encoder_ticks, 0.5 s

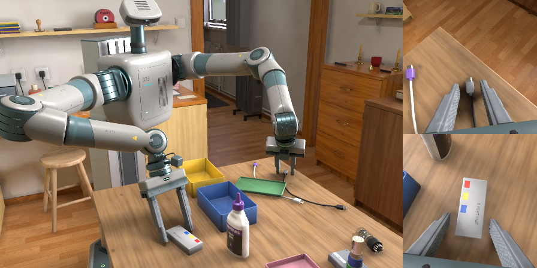R joints 105 74 -122 126 59 -68 80, 539 -445 19, 37 -13 -92, -34 -94 0, 75. L joints 100 -2 -128 65 -71 90 -15, 655 86 18, -14 49 -86, 96 27 0, 40. Torso joints 603. Camera 1088 -1159 621, -51 79 -33, 84 53 -2
3243,2886,661,3481,2720,1279,2958,75,3185,2025,593,2788,1241,3075,1873,40,603

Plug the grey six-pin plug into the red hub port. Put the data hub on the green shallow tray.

3241,2885,660,3478,2718,1282,2958,35,3181,2025,594,2786,1237,3075,1872,0,603
